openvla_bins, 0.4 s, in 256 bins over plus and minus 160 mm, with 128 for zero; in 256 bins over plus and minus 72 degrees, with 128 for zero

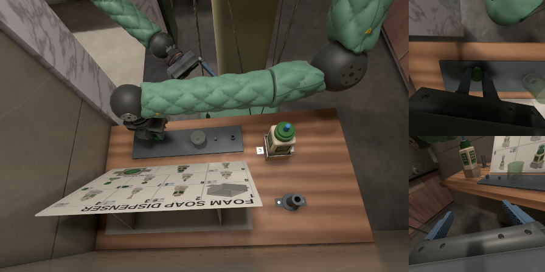R -9 -175 791, 68 72 -8, -73 67 -17, 110. L -157 -3 732, 11 37 92, 98 13 -17, 24. Camera 690, -12 -37 -92

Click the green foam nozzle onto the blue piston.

128 128 128 128 128 128 255 151 118 94 128 128 128 46
